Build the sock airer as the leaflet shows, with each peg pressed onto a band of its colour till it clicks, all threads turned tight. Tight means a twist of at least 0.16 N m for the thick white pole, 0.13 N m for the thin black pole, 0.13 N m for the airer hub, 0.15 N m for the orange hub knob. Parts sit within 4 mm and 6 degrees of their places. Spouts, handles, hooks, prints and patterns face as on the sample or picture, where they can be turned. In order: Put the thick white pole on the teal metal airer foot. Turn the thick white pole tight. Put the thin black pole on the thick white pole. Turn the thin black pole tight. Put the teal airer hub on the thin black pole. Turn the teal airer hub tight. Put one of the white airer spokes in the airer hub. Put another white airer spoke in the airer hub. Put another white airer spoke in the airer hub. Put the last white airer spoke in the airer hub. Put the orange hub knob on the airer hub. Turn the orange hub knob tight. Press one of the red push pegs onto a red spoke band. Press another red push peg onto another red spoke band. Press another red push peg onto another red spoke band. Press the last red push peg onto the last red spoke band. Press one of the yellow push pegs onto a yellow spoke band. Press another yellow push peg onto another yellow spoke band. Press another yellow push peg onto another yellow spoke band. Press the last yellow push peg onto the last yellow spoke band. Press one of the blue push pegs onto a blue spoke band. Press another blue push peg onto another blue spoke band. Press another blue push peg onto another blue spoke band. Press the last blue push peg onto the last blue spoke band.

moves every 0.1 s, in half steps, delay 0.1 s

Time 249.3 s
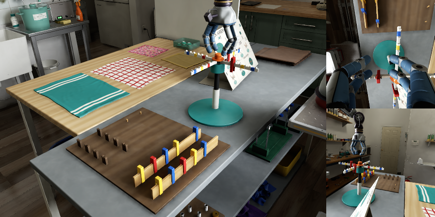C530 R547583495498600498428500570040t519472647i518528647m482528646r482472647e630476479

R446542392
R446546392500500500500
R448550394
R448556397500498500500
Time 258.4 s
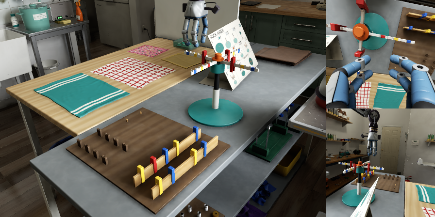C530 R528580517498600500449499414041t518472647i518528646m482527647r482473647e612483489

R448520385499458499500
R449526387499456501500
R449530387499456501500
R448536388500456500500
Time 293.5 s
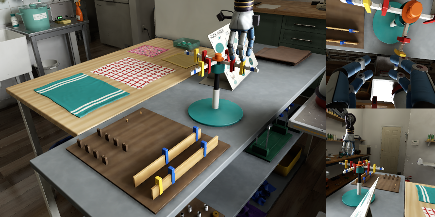C530 R563585487503600502553497585041t518472647i518528647m482526646r482473646e643473476

R420544405499456501500r500499500
R421548407499452501500
R420552408496450501500
R421554409496450501500
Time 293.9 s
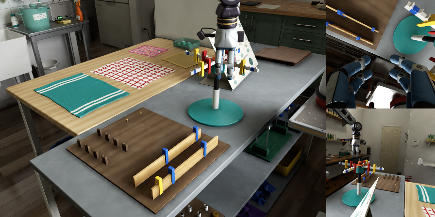C530 R546594467503600503523497597041t518472647i518528647m482528647r482473646e625477472

R422558411496450501500
R421560409497448503500
R422560411499448501500
R424560412499450501500
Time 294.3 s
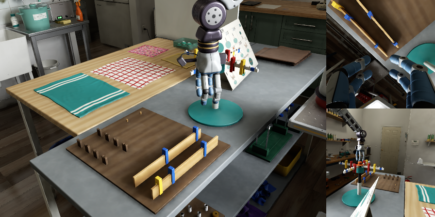C530 R529605448502600502486499599041t518472647i518528647m482528647r482472646e605486464

R424562412497450503500
R425564414497452503500
R425566414497454500500
R425566414497458500500
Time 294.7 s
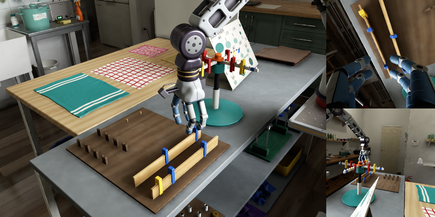C530 R513618430501600501452499588041t518472647i518528647m482528647r482472646e588499453

R427564415497462503500
R431562419497466503500
R444552435499474501500
R456540453499482501500
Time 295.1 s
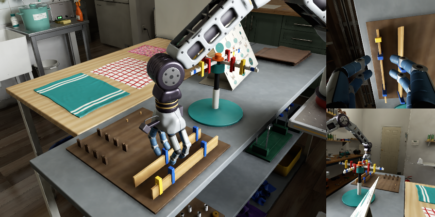C530 R498632412501600501430500572041t518472647i518528647m482528647r482472646e574518442

R477520475
R492508492
hold
hold
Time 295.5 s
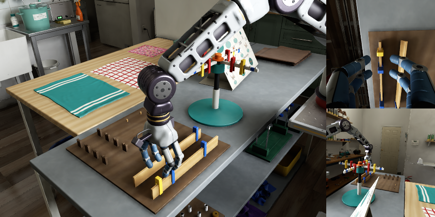C530 R494635407500600500426500568041t518472647i518528647m482528647r482472646e570526438

R501508501t500502500i500498500m500498500r500501500
R500520500t500505500i500494500m500495500r500505500
R500532500t500505500m500495500
R500536500t500505500i500494500m500494500r500505500
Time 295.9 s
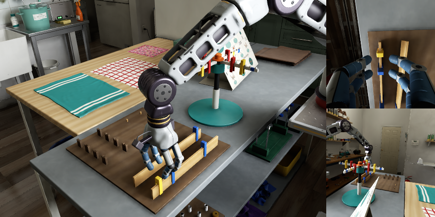C530 R494638408500600500427500568034t518475647i518525647m482525647r482475646e569527438

R500532500t500505500i500494500m500494500r500505500
R500524500500500503500t500505500i500494500m500495500r500504500
R500514500t500505500i500494500m500494500r500504500
R500506500t500505500i500494500m500494500r500504500
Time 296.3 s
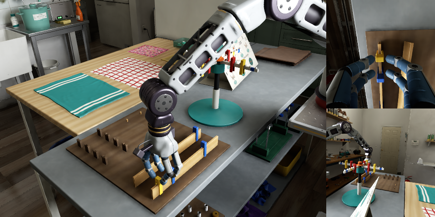C530 R494644408499600500427499568021t518481647i518518647m482519647r482480646e568530438

R499504501t500505500i500494500m500494500r500504500
Rt501500500i500497500m500494500r500504500
R500502500i500500499r500504500
R500504500t500500499i500500499r500505500
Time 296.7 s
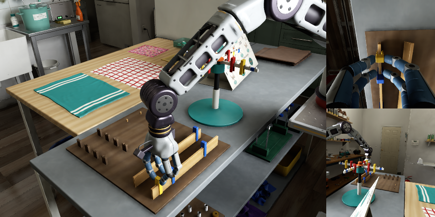C530 R494645408499600500426499568016t519483647i518515647m482512647r482485646e568530437

R500504500
R500500500t499508497i500488496m500490495r500509496
R500484500t500521491i500470485m500472484r500525486
R500462500t500531482i500457470m500460470r500537472
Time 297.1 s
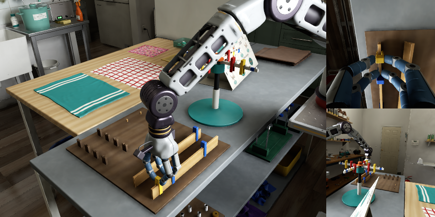C530 R494645408499600500427499568014t518484646i518514646m482505645r482492645e568531437

R501434501t500533479i500455466m500462469r500537471
R506416508t500533480i500455467m500463470r500537472
R516400527
R528396548
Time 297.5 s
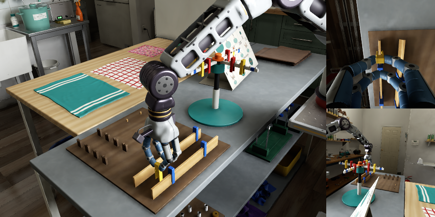C530 R495630409499600500427499568011t518486645i518513646m482502643r482493643e571524439

R538400567
R545410579
R551422591
R555430595500502497500
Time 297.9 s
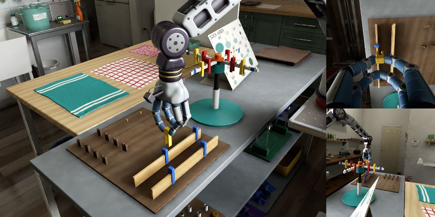C530 R503610424498600500427499568011t518486645i518513646m482502643r482493643e582506448

R556436599
R556440602
R558446603
R558452603
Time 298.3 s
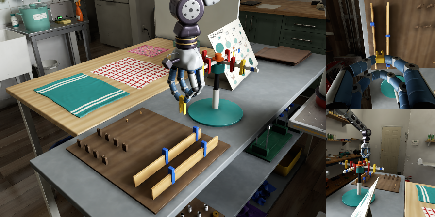C530 R516597445499600500427500568011t518486645i518513646m482502643r482493643e596492460

R559454605
R561456606
R562460608501502499500
R562462608
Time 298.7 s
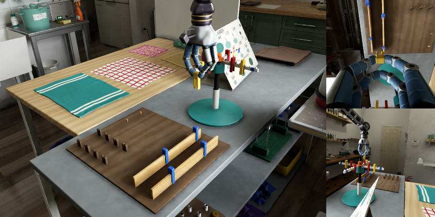C530 R529587467499600500427500569011t518486645i518513646m482502643r482493643e611482471

R562464608
R562466608
R561470609
R562474610
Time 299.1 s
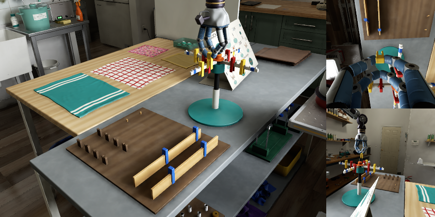C530 R544579492499600500428500569011t518486645i518513646m482502643r482493643e628476479

R563478612
R563480612500502500500t500531481i499455466
R563484612
R563488612
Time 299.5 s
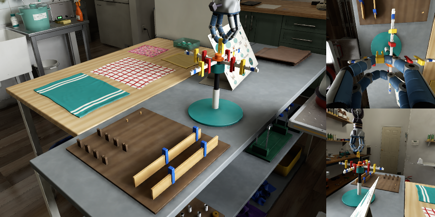C530 R556575513499600499428500570011t518486645i518513646m482502643r482493643e636475481

R562494613
R562502613
R558516603i499455466
R549528589i499455466
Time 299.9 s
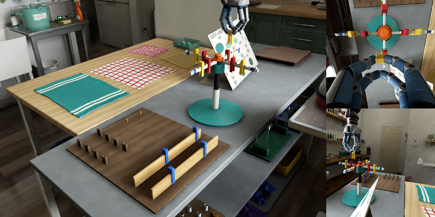C530 R570575536499600499428500570011t518486645i518513646m482502643r482493643e640474485

R531536559i499455466
R516534530i499455466
R506520508i499455466
Ri499455466
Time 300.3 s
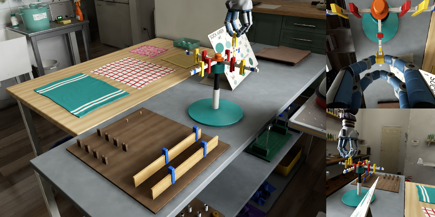C530 R576582546500600500428500570011t518486645i518513646m482502643r482493643e638475490

R499500499i498455466
Ri498455466
Ri498455466
Ri498455466
R497506497500502500500i498455466
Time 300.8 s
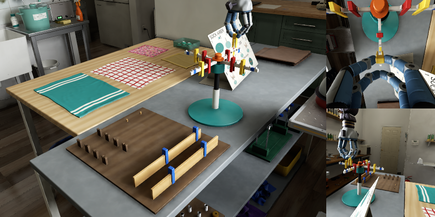C530 R576582546500600500428500570011t518486645i518513646m482502643r482493643e638475490

R492518492503502500500i498455466
R489532492503502500500i498455466
R494542494i498455466
R499544499i498455466
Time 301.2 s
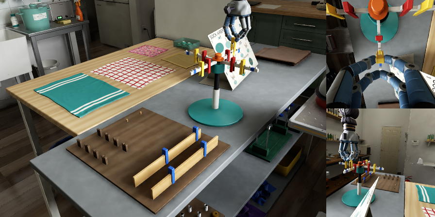C530 R574586545500600501429499571011t518486645i518513646m482502643r482493643e636476491

R500534500i498455466
R500526500i498455466
R500522500i498455466
R500520500i498455466
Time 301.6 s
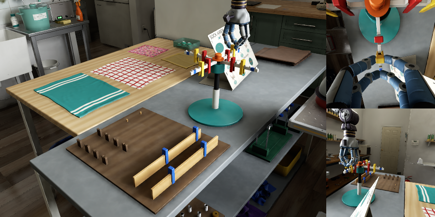C530 R574593545500600501429499571011t518486645i518513646m482502643r482493643e633477493

R500518500t501531482i498455466
R500514500i498455466
Ri498455466
Ri498455467
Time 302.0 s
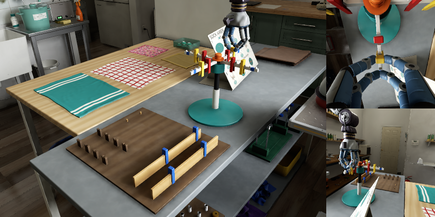C530 R574596545500600501429499571011t519486645i518513646m482502643r482493643e632477495

Ri498455467
Ri498455467
R500506497t500517493i499474487m500479488r500521489
R500504497t501500500i500499500m500499500r500501500
R499500496t500499500i500500501m500501500r500499500
R497498497i500500499
R499496499t500500499i500500499m500500499
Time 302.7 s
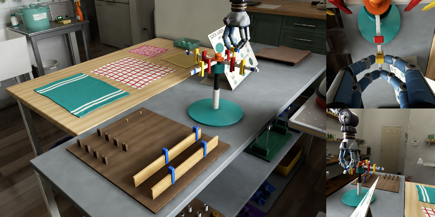C530 R574596545500600501429499571015t519484646i518514646m482504644r482491644e632477494

R500494500t500500499i500500499r500500499
R500486500t500496500i500504500m500504500r500496500
R500474500t500490501i500510501m500514502r500488502
R493464501500496500500t499486501i500513500m500520502r500484502
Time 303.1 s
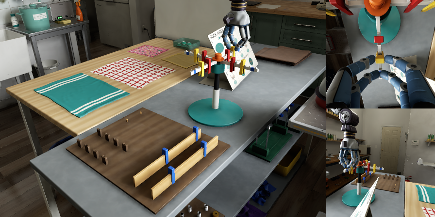C530 R574594545500600501429499571018t519482645i518516646m482506644r482490644e632477494

R479462504500490500500t499491501i500509500m500518502r500486502
R456456504500478500500t500497500
R434444504500464500500t500502500r500496501
R412438494500452500500t500502500
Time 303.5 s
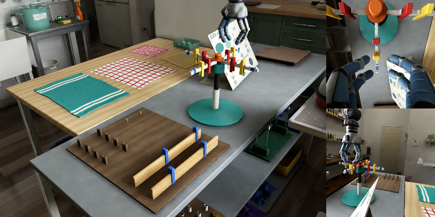C530 R570586546500600501424499565042t518470646i518527646m482525646r482474646e633477492

R397440481500442500500m500502500r500499500
R391448465500432500500r500499500
R388460450500426500500
R393476435499424501500
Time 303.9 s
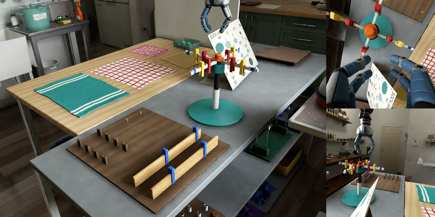C530 R549573542500600502404499529040t518472646i518528646m482528646r482473646e624479494

R398492424497420500500
R404508415500418500500
R411522408500414500500
R422532402499412501500
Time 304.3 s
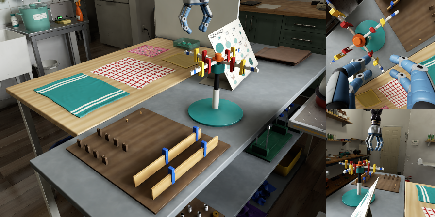C530 R527571527500600501404500471040t518472646i518528646m482528646r482472646e611484492

R432544401499412501500
R441554398499412501500
R451564400497412500500
R463574401497412500500
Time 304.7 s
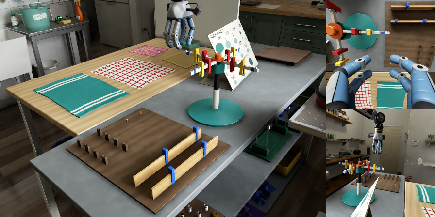C530 R511581504500600501447501415040t518472646i518528646m482528646r482472646e597490484

R476584405499414501500
R490590408499418501500
R503596415500420500500
R516602422500422500500
